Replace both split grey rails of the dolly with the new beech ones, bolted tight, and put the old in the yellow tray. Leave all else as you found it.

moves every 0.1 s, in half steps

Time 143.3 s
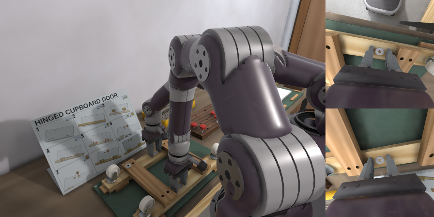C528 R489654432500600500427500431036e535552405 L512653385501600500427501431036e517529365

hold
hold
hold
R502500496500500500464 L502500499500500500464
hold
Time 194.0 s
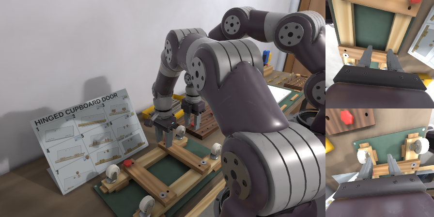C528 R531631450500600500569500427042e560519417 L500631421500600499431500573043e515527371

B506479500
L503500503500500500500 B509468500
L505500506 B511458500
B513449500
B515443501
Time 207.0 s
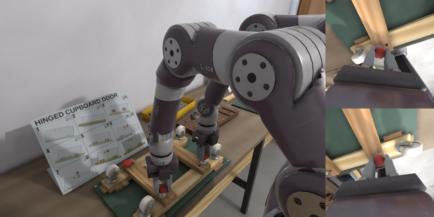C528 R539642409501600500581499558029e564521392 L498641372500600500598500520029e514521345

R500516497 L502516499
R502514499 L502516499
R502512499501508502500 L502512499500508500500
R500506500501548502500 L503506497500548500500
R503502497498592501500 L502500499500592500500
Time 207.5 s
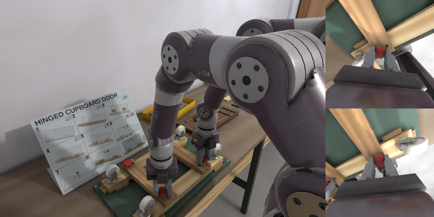C528 R538645409500600501593499537029e563524392 L498644372500600500600500496029e514524346

R504502499498612501500 L503500497500612500500
R504502499498616501500 L503500497500616500500
R504502499498618501500 L503500497500616500500
R504502499498618501500 L503500497500618500500
R504502499498618501500 L503500497500616500500
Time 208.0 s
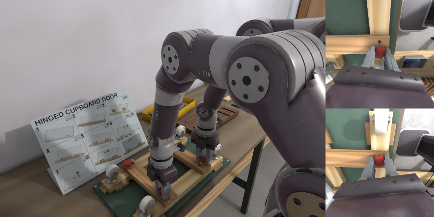C528 R538645409501600500576499435029e563524392 L498644372500600500543500410029e514524346

R504502499498618504500 L502500496500616500500
R503502497500616503500 L502500496500616500500
R504502499498616501500 L500500497499616498500
R504502499498618501500 L500500497499616498500
R503502497498618501500 L500500497500614500500
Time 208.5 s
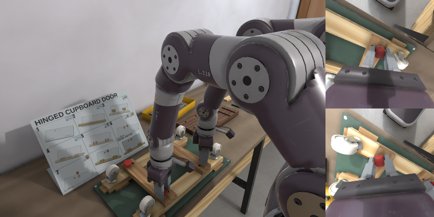C528 R538645409500600500478500403029e563524392 L498644372500600500440500420029e514524346

R503502497498618501500 L500500497500616500500
R503502497498618501500 L500500497499616498500
R503502497500616503500 L500500497500616500500
R503502497500618503500 L500500497500616500500
R503502497500616503500 L502500499499614498500
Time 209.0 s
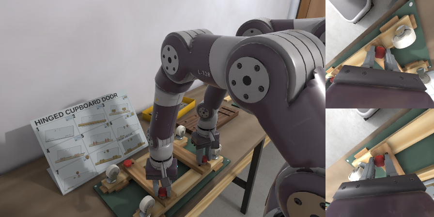C528 R538645409500600500403500475029e563524392 L498644371500600500401500516029e513524346

R503502497500616503500 L502500499500616500500
R503502497500618503500 L502500499500616500500
R503502497500618503500 L502500499498614501500
R503502497500618503500 L502500499498616501500
R503502497500618503500 L502500499500616500500
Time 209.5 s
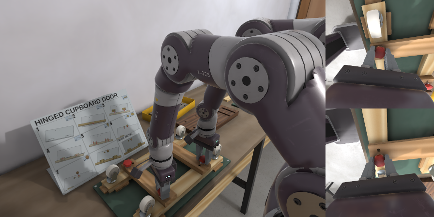C528 R538645409501600500434500575029e563524392 L498644372500600500469500595029e513524346

R503502497500616503500 L502500499500616500500
R503502497500616503500 L502500499500614500500
R502502499500618503500 L502500499500616500500
R502502499501608502500 L502500499500606500500
R502502499501568502500 L502500499500568500500
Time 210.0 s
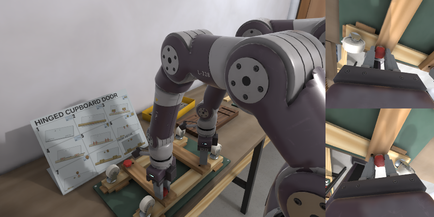C528 R538645409501600500529500596029e562524392 L498644372500600500564500577029e513524346

R502502499501526502500 L502500499500526500500
hold
hold
R502502499501500502512 L502500499500500500512
hold
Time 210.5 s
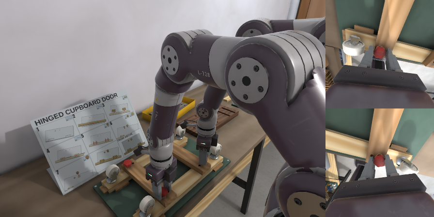C528 R538645409501600500533500594041e563524392 L498645372500600500568500573041e513524346

L502500499
R502498499
R502498499500492500500 L502498499500490500500
R502498499500452500500 L502498499500450500500
R502498499501408502500 L502498499500408500500
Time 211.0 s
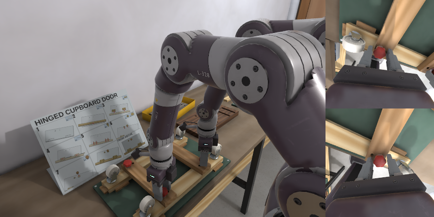C528 R538646409500600500509500600041e563525392 L498645372500600500547500588041e513524346

R502498499501388502500 L500498497498388501500
R502498499502386499500 L500498497498386501500
R502498499502384499500 L502498499501384502500
R500498500500384500500 L502498499501384502500
R500498500500384500500 L503498497500384500500
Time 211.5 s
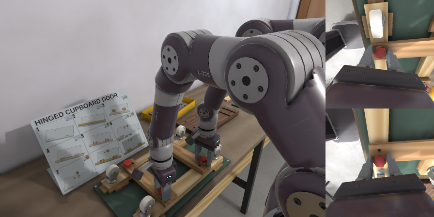C528 R538646409500600500416500554041e563524392 L498645371500600500444500583041e513524346

R502498499500384500500 L502498499500384500500
R502498499500386500500 L502498499500386500500
R502498499502386499500 L502498499500386500500
R502498499502382499500 L502498499500384500500
R500498497500384500500 L502498499500384500500
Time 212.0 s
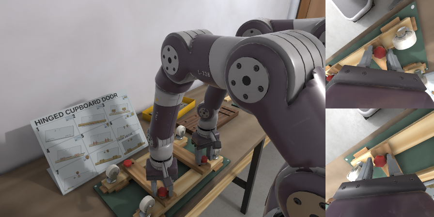C528 R538645409500600500413500451041e563524392 L498644371500600500401500489041e513524346

R502498499500386500500 L502498499500384500500
R502498499502384499500 L502498499500384500500
R502498499502386499500 L502498499500386500500
R502498499500384500500 L502498499500384500500
R502498499500384500500 L502498499500384500500
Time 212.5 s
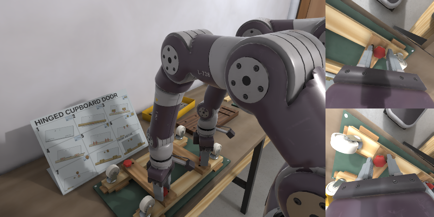C528 R538645409500600499503499400041e563524393 L498644371500600500464500407041e513524346

R502498499502386499500 L502498499500386500500
R502498499502382499500 L502498499500384500500
R502498499500384500500 L502498499501386502500
R502498499500384500500 L502498499501384502500
R500498500501386502500 L502496499500384500500
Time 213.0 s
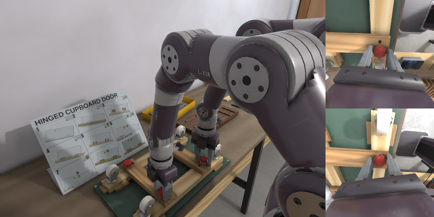C528 R538645409501600499590499457041e563524393 L498644371500600500566500425041e514524346

R500496500501386502500 L502496499500384500500
R502496499500392500500 L502498499501392502500
R502498499500432500500 L503500497501432502500
R502500499501474502460 L503498497500474500460
L502498499
